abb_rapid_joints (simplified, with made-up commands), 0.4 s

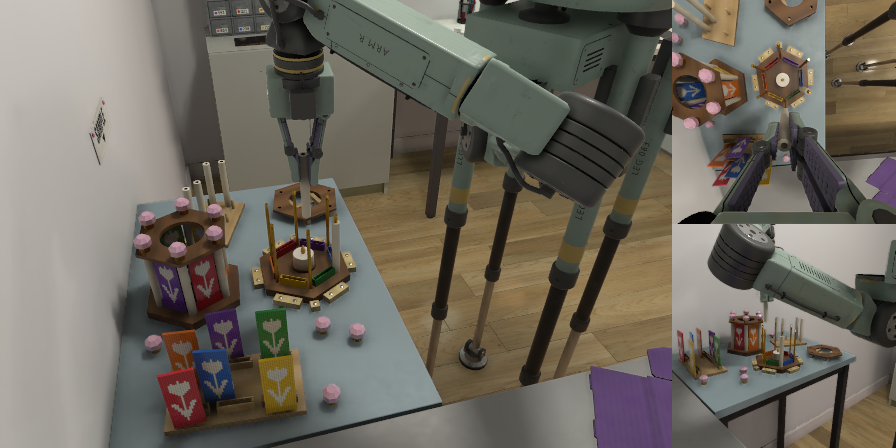R joints -49 109 59 114 57 106 46, 577 -96 255, -2 -3 -100, -84 54 0, 11. Torso joints 619. Base. Camera 958 420 617, -53 -61 -59, -76 66 -1
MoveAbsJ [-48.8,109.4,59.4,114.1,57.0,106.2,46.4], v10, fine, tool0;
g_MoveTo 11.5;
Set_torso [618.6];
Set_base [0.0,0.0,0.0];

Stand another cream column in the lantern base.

MoveAbsJ [-50.2,108.9,61.4,116.4,58.1,103.8,47.0], v60, fine, tool0;
g_MoveTo 0.4;
Set_torso [617.6];
Set_base [-0.1,0.0,0.0];
